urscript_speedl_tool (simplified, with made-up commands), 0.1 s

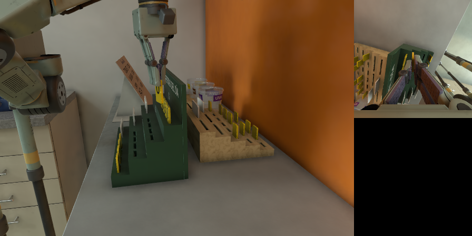R -46 90 602, 1 100 -1, -91 0 -42, 4. Base. Camera 359, -1 30 95, 100 4 0

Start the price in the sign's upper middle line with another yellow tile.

speedl(in_tool([-0.099, 0.053, 0.150, 0.03, -0.04, 0.93]), a=5)
rq_move(255)
set_base([0.000, 0.000, 0.00])
